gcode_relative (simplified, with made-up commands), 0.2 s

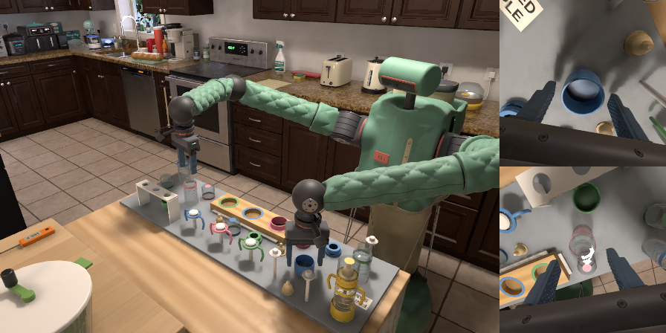R 799 -503 163, 0 0 -100, -18 -98 0, 65. L 841 5 45, 0 -1 -100, 63 -77 0, 74. Base. Camera 1521 376 721, -69 -57 -45, -63 78 -1

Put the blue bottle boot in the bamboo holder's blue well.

T2 G91 G1 X0.0 Y0.0 Z0.0 A0.0 B0.0 C0.0 S47.0
